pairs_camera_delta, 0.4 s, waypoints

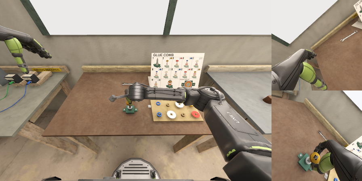R -40 73 585, 0 68 73, -27 -70 66, 36, tips 15 21 124, 24 72 126, 6 72 125, -10 43 56, -22 42 51. L -390 -112 359, 0 70 72, 0 72 -70, 96, tips 15 12 123, 21 -106 124, 4 -106 125, -13 -107 122, -28 -104 102. Base. Head 0 46. Camera 562, 0 -69 -72

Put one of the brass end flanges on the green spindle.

R: position x=+0 y=+24 z=+26 grip=-15 thumb thumb_x=+1 thumb_y=+11 thumb_z=-2 index index_x=-1 index_y=-6 index_z=-1 middle middle_x=+0 middle_y=-4 middle_z=-1 ring ring_x=+0 ring_y=-1 ring_z=+0 little little_x=+0 little_y=+0 little_z=+0 | L: position x=+0 y=+0 z=+0 rotation rx=+0.1 ry=+0.0 rz=+0.0 | base forward=+0 left=+0 turn_left=+0.0
